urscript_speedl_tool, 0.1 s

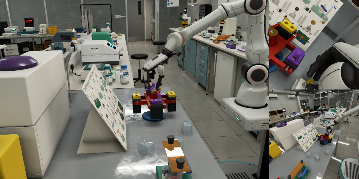R 95 422 1307, 1 100 0, -99 1 -10, 16, tips 21 47 177, 34 83 178, 9 85 178, -14 57 94, -30 55 85. Base. Camera 1374, -1 31 95, 100 2 0

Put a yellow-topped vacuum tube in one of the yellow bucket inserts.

speedl(in_tool([0.000, 0.000, 0.028, 0.00, 0.00, 0.00]), a=5)
rq_move(242)
set_thumb([0.000, 0.022, -0.001])
set_index([0.000, -0.016, 0.001])
set_middle([0.000, -0.020, 0.000])
set_ring([0.000, 0.000, 0.000])
set_little([0.000, 0.000, 0.000])
set_base([0.000, 0.000, 0.00])
